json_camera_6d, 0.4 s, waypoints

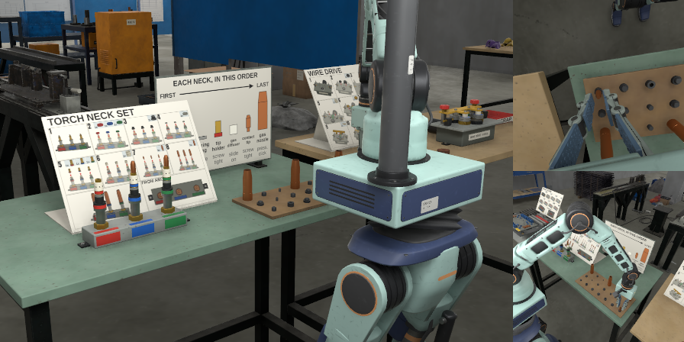R 322 -11 1911, 0 96 28, -72 19 -67, 21. Base. Camera 586, 0 -96 -28
{"arm": {"position": [0.322, -0.011, 1.911], "rotation": [0.698, 0.200, -0.688, -0.717, 0.193, -0.670], "gripper": 0.021}, "base": [0.000, 0.000, 0.000]}

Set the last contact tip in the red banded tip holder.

{"arm": {"position": [0.321, 0.011, 1.918], "rotation": [0.697, 0.201, -0.688, -0.717, 0.194, -0.670], "gripper": 0.021}, "base": [0.000, 0.000, 0.000]}
